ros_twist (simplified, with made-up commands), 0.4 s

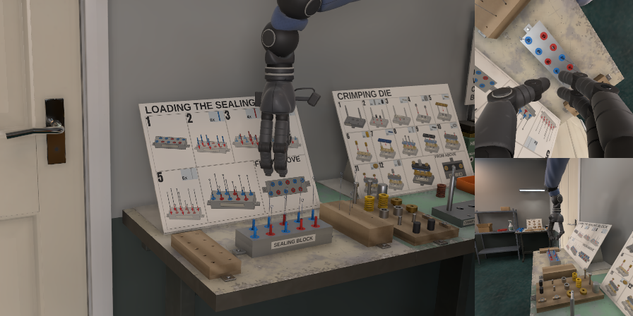R 768 -63 172, -6 6 -100, -23 97 7, 12, tips 0 -18 177, 15 16 178, -15 17 178. Base. Camera 166 1181 559, 47 -84 -26, -87 -50 3

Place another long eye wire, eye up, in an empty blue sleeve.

twist: {linear: {x: -0.103, y: -0.210, z: 0.007}, angular: {x: 0.02, y: 0.00, z: 0.00}}
gripper: {position: 0.012}
thumb: {thumb_x: 0.000, thumb_y: 0.000, thumb_z: 0.000}
index: {index_x: 0.000, index_y: 0.000, index_z: 0.000}
middle: {middle_x: 0.000, middle_y: 0.000, middle_z: 0.000}
cmd_vel: {linear: {x: 0.000, y: 0.000}, angular: {z: 0.002}}
